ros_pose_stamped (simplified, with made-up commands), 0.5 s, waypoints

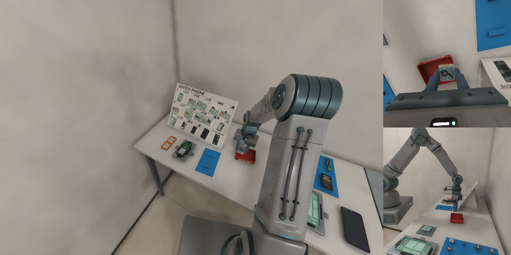R 547 -24 70, 1 0 -100, 36 93 0, 37. Base. Camera 5 164 717, 71 12 -69, 17 -99 0
pose: {position: {x: 0.5467, y: -0.0242, z: 0.0698}, orientation: {x: 0.181, y: 0.983, z: -0.001, w: 0.007}}
gripper: {position: 0.0374}
base: {forward: 0.0000, left: 0.0000, turn_left: 0.000}

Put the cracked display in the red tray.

pose: {position: {x: 0.5518, y: -0.0632, z: 0.0484}, orientation: {x: 0.182, y: 0.983, z: -0.002, w: 0.007}}
gripper: {position: 0.0345}
base: {forward: 0.0001, left: 0.0000, turn_left: 0.000}
